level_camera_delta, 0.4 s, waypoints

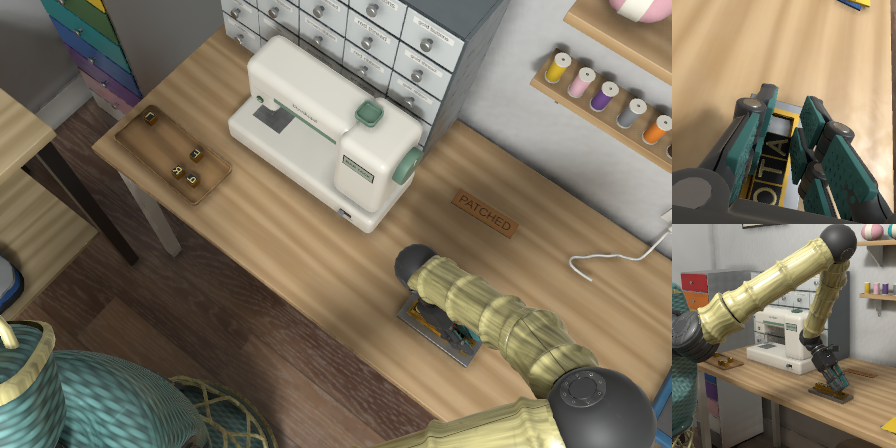R 337 1226 245, 54 73 -42, -61 0 -79, 23. Camera 1286, 5 93 37, 100 -6 0

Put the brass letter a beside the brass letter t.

R500500500500500500511
